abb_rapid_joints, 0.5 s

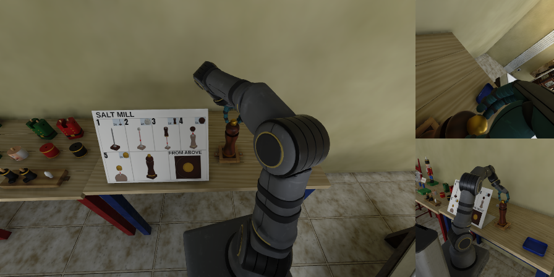R joints 28 16 40 90 -44 91 113, 462 -66 1019, 1 2 -100, -12 -99 -2, 33, tips 13 17 105, 20 62 105, 6 62 105. Torso joints 475. Base. Camera 16 140 1446, 65 -16 -74, -23 -97 0
MoveAbsJ [28.1,16.1,39.9,89.6,-43.9,91.1,113.0], vmax, fine, tool0;
g_MoveTo 32.7;
Set_thumb [12.9,16.5,104.6];
Set_index [20.4,61.7,105.3];
Set_middle [5.9,61.8,105.4];
Set_torso [474.9];
Set_base [0.0,0.0,0.0];

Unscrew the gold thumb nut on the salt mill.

MoveAbsJ [20.4,28.6,34.4,73.2,-40.6,110.3,135.5], vmax, fine, tool0;
g_MoveTo 18.6;
Set_thumb [13.0,24.5,104.6];
Set_index [20.4,54.5,105.3];
Set_middle [5.9,54.1,105.5];
